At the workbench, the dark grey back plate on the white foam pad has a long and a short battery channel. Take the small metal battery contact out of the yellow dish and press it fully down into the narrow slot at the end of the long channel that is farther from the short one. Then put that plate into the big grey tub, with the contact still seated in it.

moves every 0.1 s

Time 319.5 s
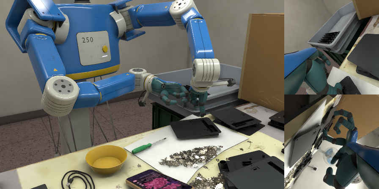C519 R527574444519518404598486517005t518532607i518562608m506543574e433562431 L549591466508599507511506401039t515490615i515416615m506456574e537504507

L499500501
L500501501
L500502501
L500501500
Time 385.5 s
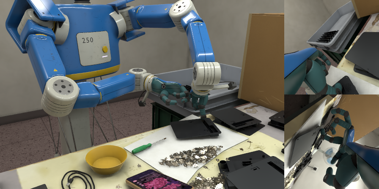C519 R527574444519518404598486517005t518532607i518562608m506543574e433563431 L549594466508599507511506401034t515490615i515416616m506466576e537507506

L500499500
hold
hold
hold
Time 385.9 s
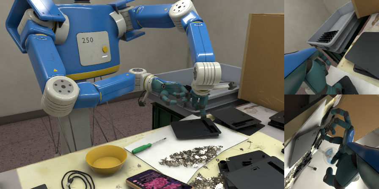C519 R527574444519518404598486517005t518532607i518562608m506543574e433563431 L549594465508599507511506401034t515490615i515416616m506466576e537507506

hold
hold
hold
hold
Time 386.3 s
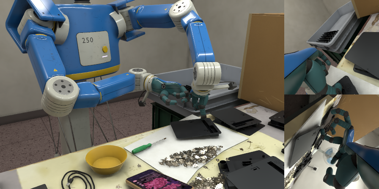C519 R527574444519518404598486517005t518532607i518562608m506543574e433563431 L549594465508599507511506401034t515490615i515416616m506466576e537507506

hold
hold
hold
hold
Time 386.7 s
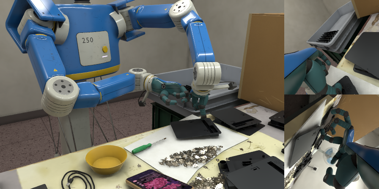C519 R527574444519518404598486517005t518532607i518562608m506543574e433563431 L550594465508599506511506401034t515490615i515416616m506466576e537507506

hold
hold
hold
hold
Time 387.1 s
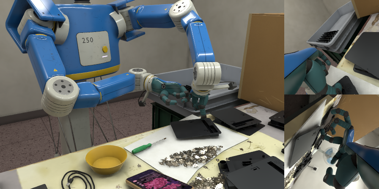C519 R527574444519518404598486517005t518532607i518562608m506543574e433563431 L550594465508599507511506401034t515490615i515416616m506466576e537507506

hold
hold
hold
hold
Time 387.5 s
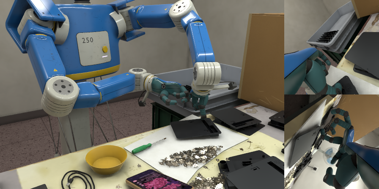C519 R527574444519518404598486517005t518532607i518562608m506543574e433563431 L550594465508599507511506401034t515490615i515416616m506466576e537507506

hold
hold
hold
hold
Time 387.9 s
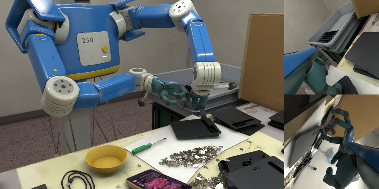C519 R527574444519518404598486517005t518532607i518562608m506543574e433563431 L550594465508599507511506401034t515490615i515416616m506466576e537507506

hold
L499499500
hold
hold
